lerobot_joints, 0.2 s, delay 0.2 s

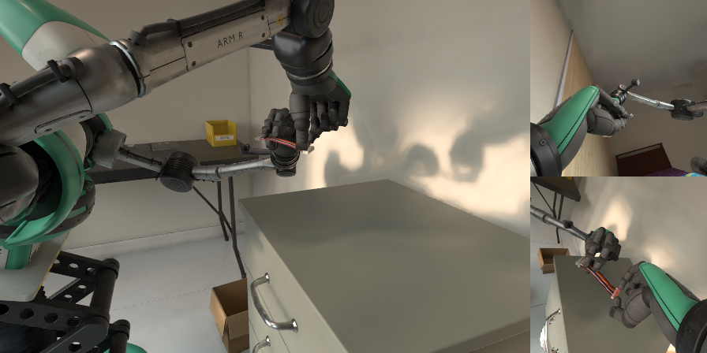R joints -16 108 60 98 125 -68 -21, 552 -281 157, 7 11 -99, 69 71 13, 7, tips 18 31 107, 18 61 108, 7 44 72, -10 41 64, -21 40 58. L joints 81 -5 -50 59 162 -65 -80, 510 -214 167, -50 -87 -5, -9 11 -99, 0, tips 15 -39 125, 25 -51 126, 6 -54 125, -9 -41 61, -21 -40 55. Torso joints 93. Camera 327 -725 263, 30 91 -30, 95 -32 -2
{"right_j1.pos": -15.6, "right_j2.pos": 107.9, "right_j3.pos": 59.7, "right_j4.pos": 98.3, "right_j5.pos": 125.2, "right_j6.pos": -68.0, "right_j7.pos": -21.1, "right_grip.pos": 7, "right_thumb_x.pos": 17.5, "right_thumb_y.pos": 30.8, "right_thumb_z.pos": 106.7, "right_index_x.pos": 17.9, "right_index_y.pos": 61.4, "right_index_z.pos": 107.9, "right_middle_x.pos": 6.7, "right_middle_y.pos": 43.8, "right_middle_z.pos": 72.2, "right_ring_x.pos": -10.0, "right_ring_y.pos": 40.6, "right_ring_z.pos": 64.4, "right_little_x.pos": -21.4, "right_little_y.pos": 39.6, "right_little_z.pos": 58.0, "left_j1.pos": 80.8, "left_j2.pos": -4.5, "left_j3.pos": -49.5, "left_j4.pos": 58.6, "left_j5.pos": 162.0, "left_j6.pos": -64.5, "left_j7.pos": -79.7, "left_grip.pos": 0, "left_thumb_x.pos": 15.4, "left_thumb_y.pos": -39.2, "left_thumb_z.pos": 124.8, "left_index_x.pos": 24.8, "left_index_y.pos": -51.0, "left_index_z.pos": 126.0, "left_middle_x.pos": 6.1, "left_middle_y.pos": -54.4, "left_middle_z.pos": 125.2, "left_ring_x.pos": -9.5, "left_ring_y.pos": -41.1, "left_ring_z.pos": 61.0, "left_little_x.pos": -21.1, "left_little_y.pos": -40.3, "left_little_z.pos": 55.0, "t1.pos": 92.6}

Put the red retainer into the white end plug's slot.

{"right_j1.pos": -15.9, "right_j2.pos": 107.0, "right_j3.pos": 59.4, "right_j4.pos": 99.2, "right_j5.pos": 125.0, "right_j6.pos": -66.9, "right_j7.pos": -21.1, "right_grip.pos": 6, "right_thumb_x.pos": 17.5, "right_thumb_y.pos": 31.3, "right_thumb_z.pos": 106.4, "right_index_x.pos": 17.8, "right_index_y.pos": 60.6, "right_index_z.pos": 107.5, "right_middle_x.pos": 6.7, "right_middle_y.pos": 43.9, "right_middle_z.pos": 72.4, "right_ring_x.pos": -10.0, "right_ring_y.pos": 40.6, "right_ring_z.pos": 64.6, "right_little_x.pos": -20.7, "right_little_y.pos": 39.7, "right_little_z.pos": 57.3, "left_j1.pos": 80.8, "left_j2.pos": -4.5, "left_j3.pos": -49.5, "left_j4.pos": 58.7, "left_j5.pos": 162.0, "left_j6.pos": -64.5, "left_j7.pos": -79.7, "left_grip.pos": 0, "left_thumb_x.pos": 16.8, "left_thumb_y.pos": -44.5, "left_thumb_z.pos": 123.3, "left_index_x.pos": 23.7, "left_index_y.pos": -47.6, "left_index_z.pos": 124.8, "left_middle_x.pos": 5.9, "left_middle_y.pos": -52.2, "left_middle_z.pos": 124.3, "left_ring_x.pos": -9.7, "left_ring_y.pos": -40.5, "left_ring_z.pos": 61.5, "left_little_x.pos": -20.8, "left_little_y.pos": -40.3, "left_little_z.pos": 54.9, "t1.pos": 92.7}
